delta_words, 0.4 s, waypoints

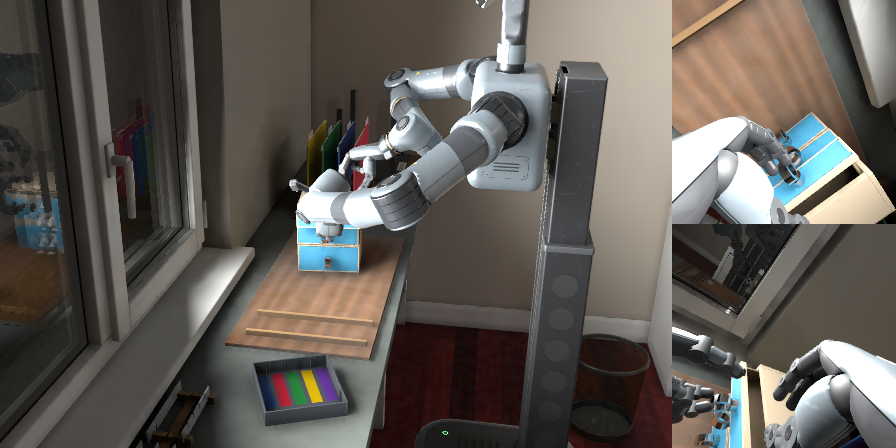R 50 692 1990, -22 97 12, -83 -25 49, 24, tips 17 26 123, 25 67 125, 6 67 124, -13 40 66. L -19 756 1945, 5 15 99, 4 -99 15, 54, tips 17 -11 124, 27 -82 125, 6 -82 124, -13 -40 66. Base. Camera 967, 0 37 93, 100 -1 0

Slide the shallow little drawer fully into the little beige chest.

R right 0 tipaway 0 open 1t500500500i500499500m500501500r500500499 L right 2 away 22 tipaway 0 open 1t500500500i500499500m500499500r500500500 B500500500
